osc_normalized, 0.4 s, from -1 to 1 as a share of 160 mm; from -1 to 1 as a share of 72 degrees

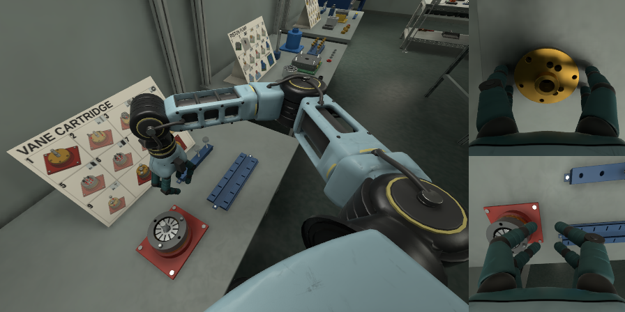R 430 -75 140, -1 1 -100, 34 -94 -1, 25, tips 18 -22 131, 19 19 130, -19 20 130, -19 -19 130. L 322 530 16, 0 0 -100, 68 -73 0, 112, tips 18 66 131, 19 -66 132, -19 -66 132, -19 66 131. Base. Camera 116 -43 572, 53 -38 -76, -58 -81 0

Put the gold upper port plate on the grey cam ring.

[0.468, -0.410, -0.114, -0.001, 0.002, -0.298, 0.49, 0.000, -0.006, 0.008, 0.000, 0.022, 0.008, 0.000, 0.023, 0.009, 0.000, -0.034, 0.007, -0.001, 0.002, -0.001, 0.000, 0.000, 0.000, -1.00, 0.000, 0.000, 0.000, 0.000, 0.000, 0.000, 0.000, 0.000, 0.000, 0.000, 0.000, 0.000, 0.000, 0.000, 0.000]
